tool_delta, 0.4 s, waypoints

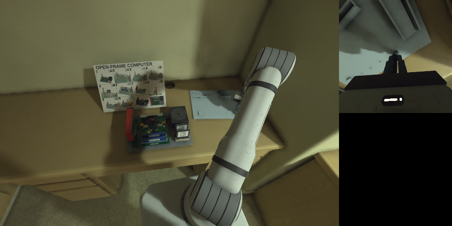R 438 723 628, 0 100 -1, 87 -1 -49, 12. Camera 778, 0 77 64, 100 0 0

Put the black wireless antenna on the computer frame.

R496495453500500494488
